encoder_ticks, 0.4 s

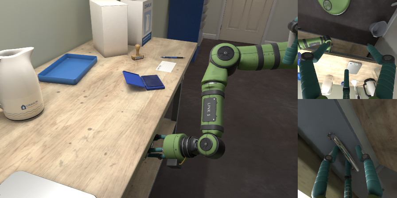R joints 83 36 -125 91 26 -87 39, 585 -361 50, 55 -69 -46, -35 31 -88, 50. L joints 142 -10 -133 38 -22 108 -143, 477 -7 481, 0 0 -100, 0 100 0, 102. Torso joints 620. Camera 820 153 594, -35 -78 -52, -92 39 4
2995,2458,622,3079,2346,1057,2487,50,3667,1934,531,2475,1803,3271,422,102,620

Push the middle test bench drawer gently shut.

3011,2459,632,3155,2357,989,2501,56,3669,1935,532,2479,1803,3270,422,102,620
